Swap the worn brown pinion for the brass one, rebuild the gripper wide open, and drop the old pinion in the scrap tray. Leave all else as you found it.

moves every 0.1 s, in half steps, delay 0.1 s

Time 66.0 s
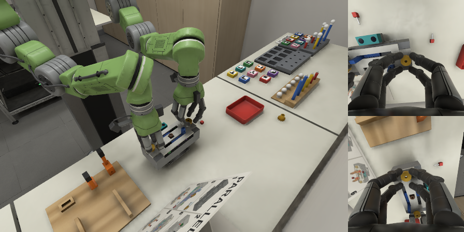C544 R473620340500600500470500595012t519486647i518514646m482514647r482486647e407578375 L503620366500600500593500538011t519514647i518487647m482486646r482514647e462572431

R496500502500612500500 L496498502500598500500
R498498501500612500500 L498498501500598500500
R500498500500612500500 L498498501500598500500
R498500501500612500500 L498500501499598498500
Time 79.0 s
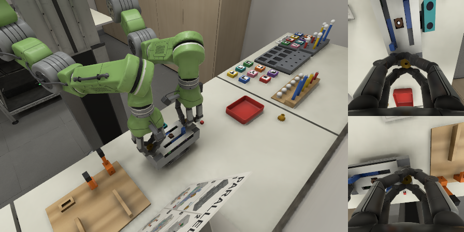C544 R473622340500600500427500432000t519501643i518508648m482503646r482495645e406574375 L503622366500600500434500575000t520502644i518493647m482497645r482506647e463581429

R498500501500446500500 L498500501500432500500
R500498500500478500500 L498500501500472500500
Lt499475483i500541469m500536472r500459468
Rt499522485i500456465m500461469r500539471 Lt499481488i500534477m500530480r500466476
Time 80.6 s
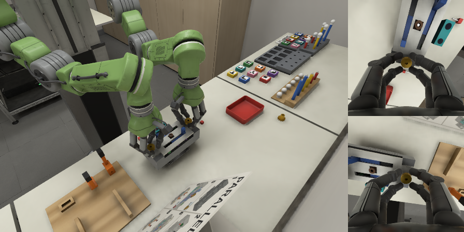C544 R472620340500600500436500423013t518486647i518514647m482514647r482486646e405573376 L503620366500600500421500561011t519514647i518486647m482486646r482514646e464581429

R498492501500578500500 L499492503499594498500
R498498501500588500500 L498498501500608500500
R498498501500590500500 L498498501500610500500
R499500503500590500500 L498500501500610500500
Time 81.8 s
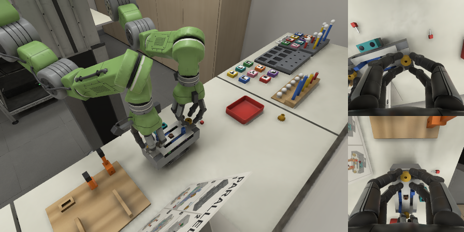C544 R472620340500600500445500584013t518486647i518514647m482514647r482486646e407580374 L503620366500600500598500520011t519514647i518486647m482486646r482514646e462570431

R499500503502590499500 L498498501499612498500
R498498501500590500500 L498498501499612498500
R498498501500590500500 L499500503500610500500
R498498501500590500500 L498498501500610500500e500478500
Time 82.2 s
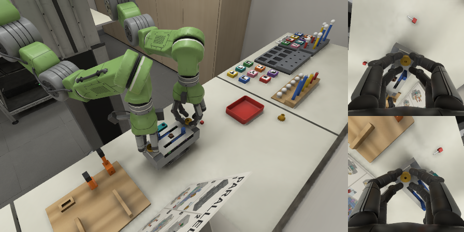C544 R472620340500600500506500600013t518486647i518514647m482514647r482486646e408582374 L503620366500600500583500445011t519514647i518486647m482486646r482514646e462567431

R498498501500590500500 L498498501500610500500
R498498501500590500500 L496498502499610498500
R499498503500590500500 L496498502499612498500
R498500501500590500500 L499498503499612498500
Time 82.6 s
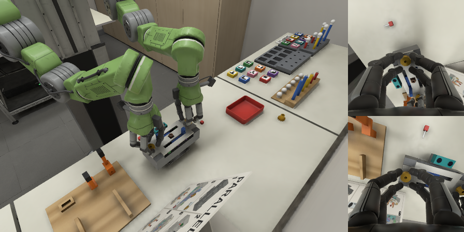C544 R473620340500600500565500576013t518486647i518514647m482514647r482486646e408583374 L503620366500600500519500402011t519514647i518486647m482486646r482514646e462564432

R498500501500586500500 L499500503500606500500
R498508501500570500500 L498508501500582500500
R498512501500548500500 L498514501500554500500
R498512501500524500500 L498512501500526500500
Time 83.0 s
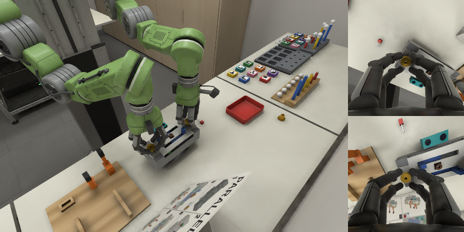C544 R473621340500600500593500536013t518486647i518514647m482514647r482486646e409585374 L503621366500600500461500408011t519514647i518486647m482486646r482514646e462562432

hold
R497498503499502498500
hold
R496498502
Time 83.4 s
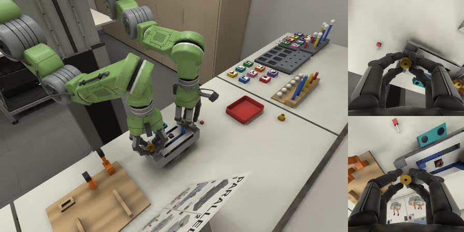C544 R473622340500600500595500532013t518486647i518514647m482514647r482486646e408585374 L503622366500600500457500409011t519514647i518486647m482486646r482514646e462562432

Rt500503500i500497500m500497500r500502500 Lt500497500i500503500m500502500r500498500
Rt500505500i500495500m500495500r500504500 Lt500495500i500505500m500505500r500495500
Rt500505500i500495500m500495500r500504500 Lt500495500i500505500
Rt500505500i500495500m500495500r500505500 Lt500495500i500505500m500505500r500495500
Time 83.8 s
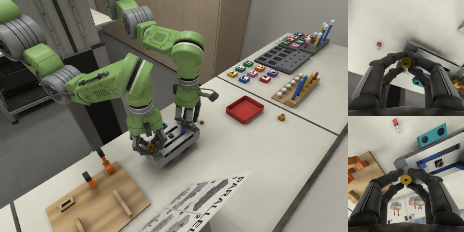C544 R472622340500600500595500532004t518490647i518510647m482510647r482489646e408585374 L503622366500600500458500409003t519509647i518490647m482490647r482511647e462562432

Rt500505500i500495500m500494500r500505500 Lt500495500i500505500m500505500r500495500
Rt500504500i500495500r500505500 Li500505500m500505500r500495500
Rt500501500i500498500m500497499r500502500 Lt500497499i500505498m500505498r500495498
Rt500513494i500480490m500480490r500519491 Lt500487493i500520489m500519490r500481490
Rt500525485i500465476m500465476r500534477 Lt500475485i500535477m500533478r500467478
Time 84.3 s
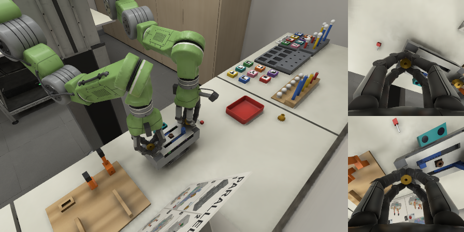C544 R472622340500600500595500532000t518493647i518507648m482507648r482492647e408585374 L503622366500600500458500409000t519506647i518493648m482493647r482507647e462562432

Rt500532478i500457465m500457465r500542466 Lt500474484i500536475m500535476r500465476
R499498503500494500500m500460467r500539468 L499496503500494500500i500535476m500533477r500468478
R499498503500462500500i500460467 L499496503500458500500t500473482i500538472m500537473r500465474
R499498503500428500500 L500498500500418500500t500474484i500537474m500536475r500466476
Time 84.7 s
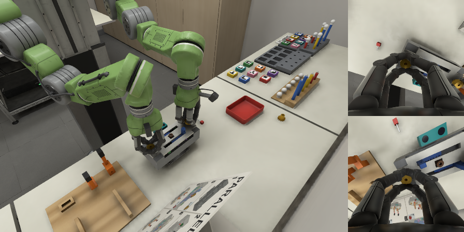C544 R473622340500600500593500536000t519496646i518504646m482503645r482497645e408585374 L503622366500600500461500408000t519504646i518494646m482495646r482504645e462563432

R497498503500410500500t500527481i500462471m500463471r500535473 L500498500500396500500t499478487i500533479m500531480r500470481
R499498503500406500500t500530479i500459467m500460467r500539470 L498498501500392500500t499475484i500537475m500535476r500467477
R499498503500406500500r500539469 L498498501500392500500t499472481i500540470m500538471r500463472
R497498503500406500500t499529479 L498498501500392500500t500470478i500543465m500541467r500460468
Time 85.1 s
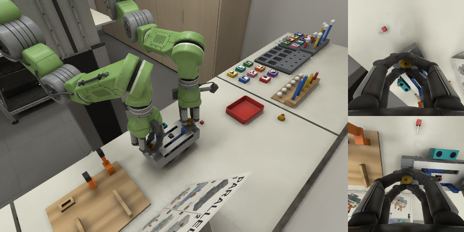C544 R473622340500600500555500584000t519497646i518503645m482503646r482497645e408584374 L503622366500600500532500405000t519504646i518494646m482495646r482504645e462566431

R497498503500406500500m500460467 L499498503500390500500
R499498503500406500500 L499498503500390500500
R498498501500406500500m500459466 L498498501500392500500
R496498502500406500500 L498498501500392500500t499472480i500542466m500540468
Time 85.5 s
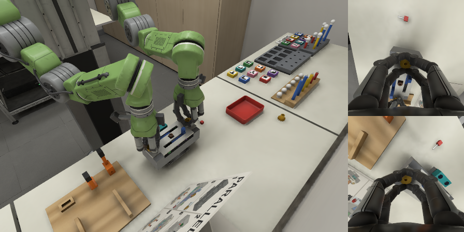C544 R473622340500600500491500600000t519497646i518503645m482504646r482497645e408583374 L503622366500600500589500455000t519502645i518495646m482496645r482502644e462570431

R498498501499406498500 L498498501500392500500i500542466r500463470
R498500501499406498500 L498498501500392500500e503508497
R498500501497406499500 L498498501500392500500
R498498501498406501500 L498498501501390502500t499474482
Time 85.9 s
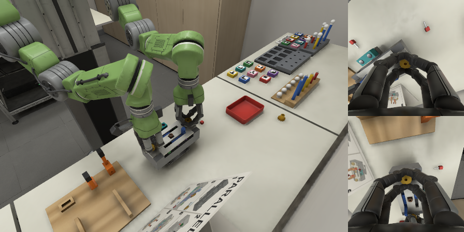C544 R473622340500600500431500573000t519497645i518503645m482504646r482498644e407581375 L503622366500600500596500529000t519500644i518494647m482495646r482502644e462572431

R499498503500406500500 L498500501501390502500
R499498503500406500500 L498498501500392500500i500544464
R496500502500406500500m500457464r500537470 L498498501500392500500
R498498501499406498500 L498498501500392500500
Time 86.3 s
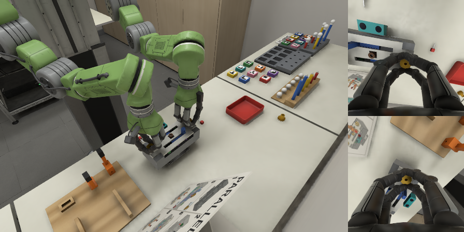C544 R473622340500600500401500515000t519497645i518503645m482505647r482498644e407579375 L503622366500600500548500587000t520500644i518493648m482495646r482503644e463576430

R498498501499406498500 L498498501500390500500m500542466
R499498503500406500500 L498498501500392500500i500545463
R498498501500406500500e502496499 L498498501500392500500
R498498501500406500500 L498498501500392500500e505512496
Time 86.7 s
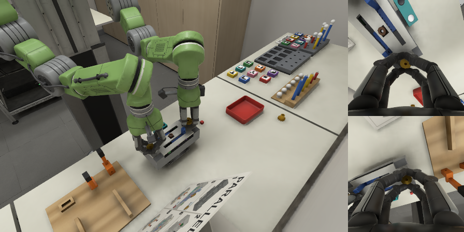C544 R473622340500600500413500450000t519498645i518503646m482506647r482498644e406577375 L503622366500600500474500596000t520500644i518493648m482495646r482503644e463579429

R496498502500408500500 L498498501500392500500
R498498501500412500500 L498498501500398500500
R496500502500444500500i500459466 L498500501500434500500
R498498501500478500500 L498498501500474500500
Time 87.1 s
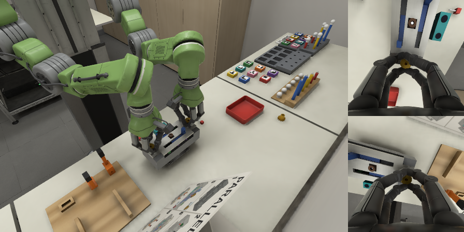C544 R473622340500600500459500409000t519498645i518505646m482506647r482498644e406575375 L503622367500600500416500554000t520500644i518493648m482495646r482503644e463581429

Rt499525483i500462470m500459468r500535474 Lt499476483i500543466m500539469r500464473
Rt499519489i500467478m500466476r500528482 Lt499480488i500537474m500534477r500470480
Rt499518489i500468478m500467477r500527483 Lt499479487i500538472m500535475r500468478
Rt499512493i500476485m500475484r500519489 Lt499487492i500529481m500526483r500477486
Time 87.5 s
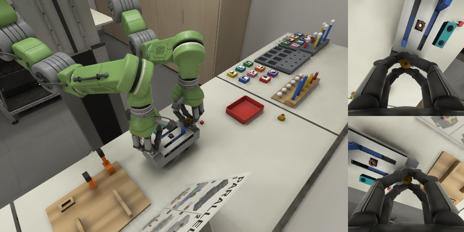C544 R473622340500600500463500407000t519499644i518505647m482505647r482499644e406575375 L503622367500600500414500550000t520501644i518493648m482494647r482503645e463581429

Rt499497499i500494495m500494495r500501498 Lt499501499i500510493m500507495r500495497
Rt499487502i500507499m500507499r500488502 Lt499512502i500495498m500493499r500509501
Rt499487503i500509500m500509500r500487503 Lt499512502i500493499m500492500r500511502
Rt500489503i500512502m500510502r500488504
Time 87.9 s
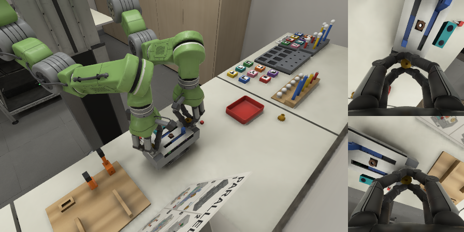C544 R473622340500600500463500407000t518491645i518507645m482507645r482493644e406575375 L503622366500600500414500551001t519508645i518491646m482491645r482507645e463581429

Rm500507501
Rt500499500i500502500m500502500
R498496501500502500500t500501500r500500499 L498498501
R498484501500514500500i500499500m500499500 L498484501500506500500
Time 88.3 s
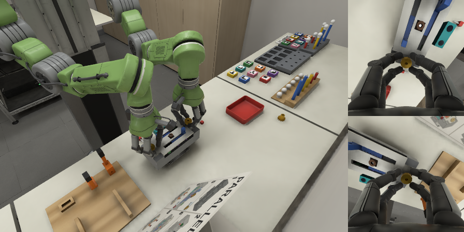C544 R472622340500600500462500407015t518485647i518515647m482515647r482485647e406575375 L503622366500600500414500551012t519514646i518486647m482486646r482514647e463581429

R498474501500532500500 L499472503500514500500
R496478502500556500500 L499476503
R496490502500574500500r500500501
R498498501500582500500
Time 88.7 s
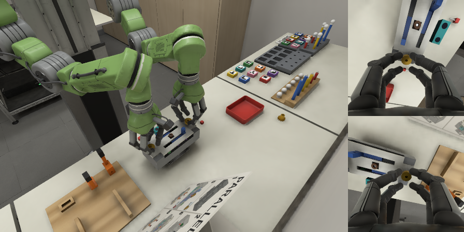C544 R472618340500600500438500422013t518486647i518515647m482515647r482486646e406575375 L503618367500600500417500556012t519514646i518486647m482486646r482515647e464579429

R500500500500584500500
R498500501500586500500
R497498499500582500500 L499498503497502499500
R498498484500566500500 L509498516497508499500
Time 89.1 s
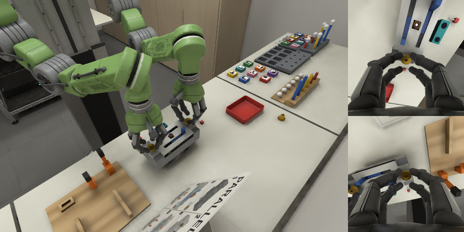C544 R472618340500600500404500471013t518486647i518515647m482515647r482486647e407577375 L503618366500600500417500556012t519514646i518486647m482486646r482515647e464579429

R499498472500548500500 L518498527500514500500
R499498477500526500500 L513498521
L504500509
L499500503500502500500
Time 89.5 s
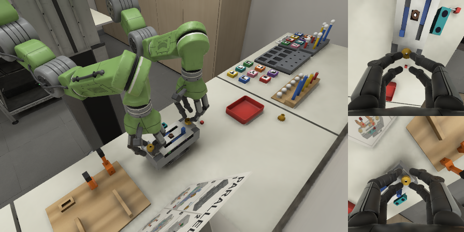C544 R472618335500600500400500500013t518486647i518515647m482515647r482486647e408577372 L506618370500600500421500561012t519514646i518486647m482486646r482515647e464579431

L498498501
hold
hold
hold
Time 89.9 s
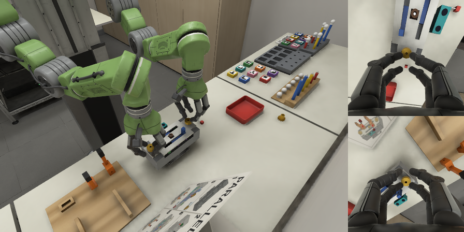C544 R472618335500600500400500500013t518486647i518515647m482515647r482486647e408577372 L506618370500600500421500562012t519514646i518486647m482486646r482515647e464579431

Rt500495500i500505500m500505500r500495500 Lt500506500i500494500m500494500r500506500
Rt500489500i500510500m500510500r500489500 Lt500511500i500489500m500489500r500511500
R498500501 L498500501r500509500
Ri500506500m500506500
Rm500503500 Li500498500
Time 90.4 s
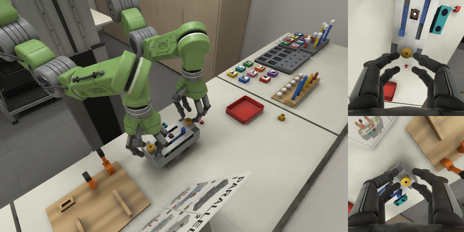C544 R472618335500600500400500499032t518475647i518523647m482523647r482476647e408577372 L506618370500600500421500562032t519524646i518476647m482476646r482524647e464579431

L499498503
hold
R498500501 L499500503
R498504501 L498504501
R498512501 L498512501
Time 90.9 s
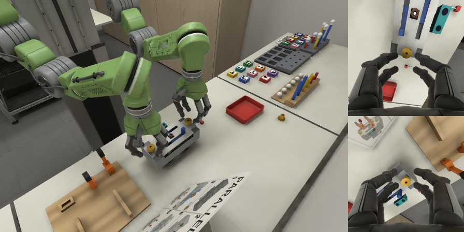C544 R472619335500600500400500499034t518475647i518525647m482525647r482475647e408577372 L506619370500600500421500562034t519525646i518475647m482475646r482525647e464580431

R498514501 L498514501
R499514503 L498514501
R499508503 L498508501
hold
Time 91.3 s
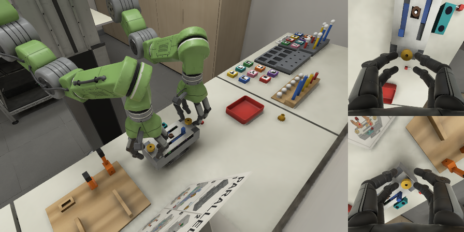C544 R473622335500600500400500499034t518475647i518525647m482525647r482475647e408578373 L506622370500600500421500562034t519525646i518475647m482475646r482525647e464581431

R498500501
hold
hold
Rt500506500i500495500m500495500r500506500 Lt500496500i500505500m500504500r500494500
hold
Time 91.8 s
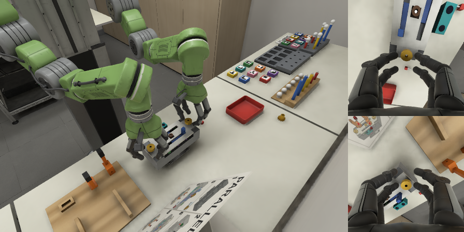C544 R473622335500600500400500500034t518475647i518525647m482525647r482475647e408578373 L506622370500600500421500562034t519525646i518475647m482475646r482524647e464581431

Rt500506500i500495500m500495500r500506500 Lt500496500i500505500m500504500r500494500
Rt500505500i500495500m500495500r500505500 Lt500496500i500505500m500504500r500495500
Rt500503499i500496499m500496499r500505498 Lt500496500i500504500m500504500r500497500
Rt500505498i500493497m500492497r500509496 Lt499500500i500501500m500502500
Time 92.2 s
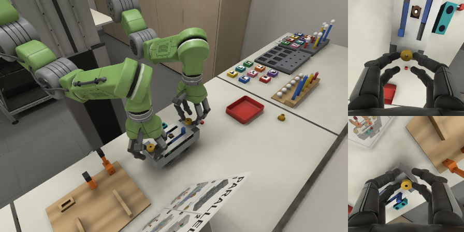C544 R473622335500600500400500499019t518483647i518518647m482520647r482481647e408578373 L506622370500600500421500562023t519520647i518481647m482480646r482517647e464581431

Rt500501500i500499500m500496500r500503499 L498500501t500497499i500506498m500504499r500495498
Rt500499501m500496500r500503500 Lt500495498i500509497m500506498r500492497
R498496501r500504500 L498496501
R498492501m500495499 L498492501t500493498i500509497m500505498r500495498
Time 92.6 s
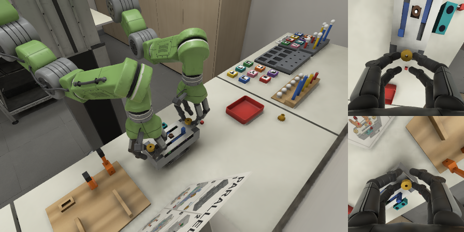C544 R473622335500600500400500499016t518484647i518516646m482519647r482481647e408578373 L506622370500600500421500562021t518520646i518482646m482485645r482511645e464581431

R498488501m500494499r500505499 L498488501m500503499
R496482502r500506499 L499484503
R486480508500496500500m500493498 L494480516t500494498r500499500
R466480518500488500500r500507498 L483480537
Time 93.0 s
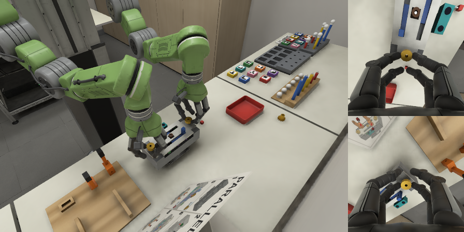C544 R472619335500600500400500499017t518484647i518516646m482519648r482481648e407577373 L506620370500600499421500562021t518519646i518482646m482489644r482508643e464580432

R441488531500480500500r500508497 L472488564
R420500542500472500500m500492497 L464500584
R412522549500466500500r500508497 L459518593
R419544551501464502500r500509497e420518546 L459540589
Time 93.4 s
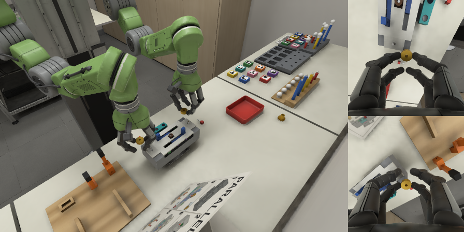C544 R460618342501600500401501484017t518484647i518516646m482518647r482481647e394581380 L501618384500600499421501562021t518519646i518482646m482489644r482507644e455583445

R435562547501466502500m500491497 L464562576
R451572540501470502500r500510497 L469574561
R464572532501476502500r500510496 L474574548
R474562526500482500500m500490496 L480564536
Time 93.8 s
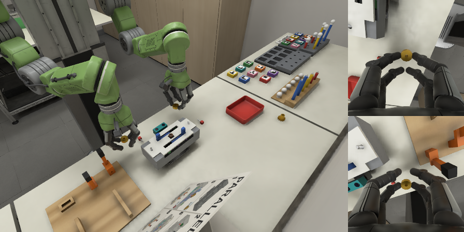C544 R448631351500600500408500461017t518484647i518516646m482518647r482481647e381586388 L493631398500600499422500562021t518519646i518482646m482489644r482507644e446590457

R482548518500488500500r500511496 L487550525
R489538509m500489496 L490538513
R495528504r500511496 L495528504
R498520501m500489496r500512496 L498522501
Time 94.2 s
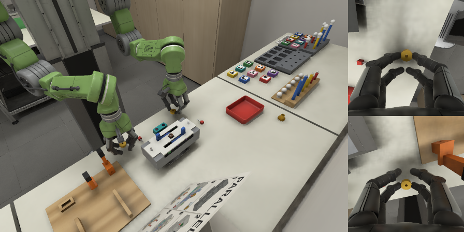C544 R445641354500600500411500455017t518484647i518516646m482518647r482482647e378589390 L491641402500600500421500562021t518519646i518482646m482489644r482507644e443592461

R498512501m500488496 L498514501
R498506501
Rr500513496
Rm500487496
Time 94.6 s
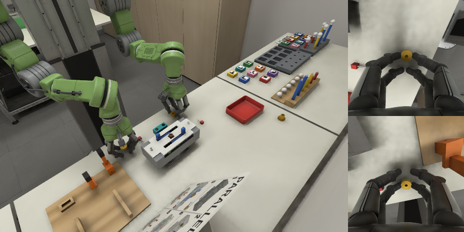C544 R445643354500600500411500455017t518484647i518516646m482518647r482482647e377589390 L491643402500600500421500562021t518519646i518482646m482489644r482507644e443593461

hold
Rm500486495r500514495
Rt500494500i500506500m500492496r500508496 Lt500497499i500504499
Rt500489500i500511501m500499497r500501497 Lt500499500i500501500
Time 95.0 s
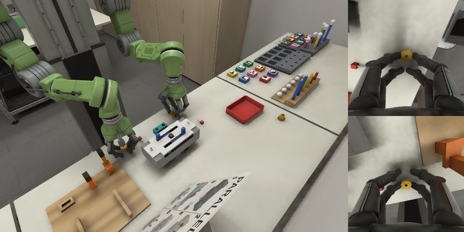C544 R445643354500600500411500455020t518482647i518518646m482518647r482482647e377589390 L491643402500600500421500562021t518519646i518482647m482489644r482507644e443593461

R498498501t500485500i500516500m500507497r500493497 Lt500501500i500499500m500499500r500501500
Rt500483500i500517500m500515499r500485499 Lt500502500i500498500m500498500r500502500
Rt500483500i500518500m500524500r500477500 Lt500502500i500498500m500497500r500503500
Rt500483500i500518500m500525502r500475502 Lt500503500i500497500m500496500r500504500
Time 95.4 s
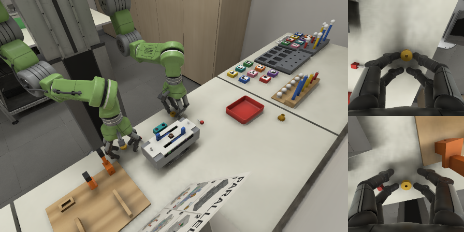C544 R445643354500600500411500455054t518464647i518534647m482528645r482472645e377589390 L491643402500600500421500562025t518521647i518480647m482488644r482509644e443593461

Rt500485499i500516499m500521501r500479501 Lt500505500i500494500m500490502r500513502
Rm500512501 Lt500503500m500490502r500514502
Rt500496500i500505500r500494500 Lt500502500m500491502r500512502
hold
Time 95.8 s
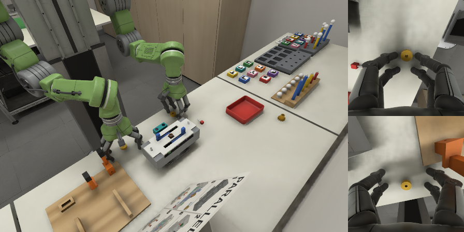C544 R445643354500600500411500455089t518447646i518552646m482552647r482448646e377589390 L491643402500600500421500562035t518526647i518475647m482477646r482522645e443593461

Lm500497501
Lr500502501
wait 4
R498488501 L500488500
R498472501 L500472500
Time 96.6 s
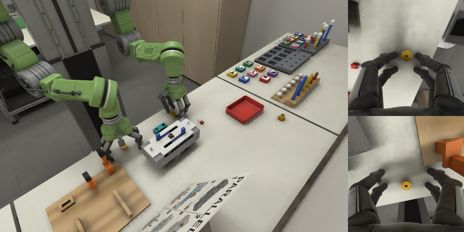C544 R445643354500600500411500455090t518447647i518553647m482553647r482447646e377589390 L491643402500600500421500562036t518526647i518474647m482475647r482526647e443592461

R501460502497508499500 L502460499500508500500
R503454503494520496500 L507456495500522500500
R505458502490530496500 L514462492500534500500
R507466501490534498500 L516472491500538500500
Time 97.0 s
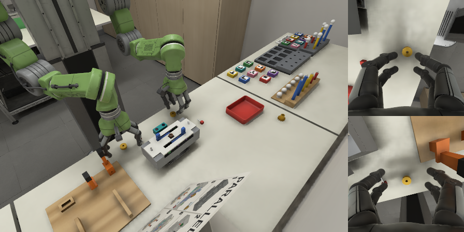C544 R445635354502600497407501463090t518447647i518553647m482553647r482447646e377588391 L492635402500600499428500569036t518526647i518474647m482475647r482526647e445590459

R508474503490536498500 L517480489500540500500
R510476502488538498500 L517482489502540499500
R509478505488538498500 L517482489499540498500
R508476503488536498500 L516482491499538498500
